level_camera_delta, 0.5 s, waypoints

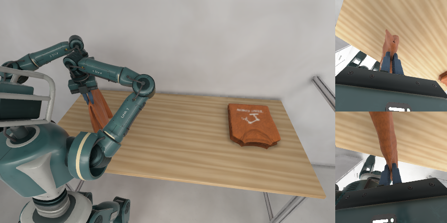R -386 548 698, -1 100 1, 95 0 31, 8. L -446 549 890, 0 100 3, 96 -1 30, 8. Base. Camera 1751, -2 67 74, 100 4 0

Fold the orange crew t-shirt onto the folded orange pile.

R524494505503467498497 L471495480502467498497 B500500500
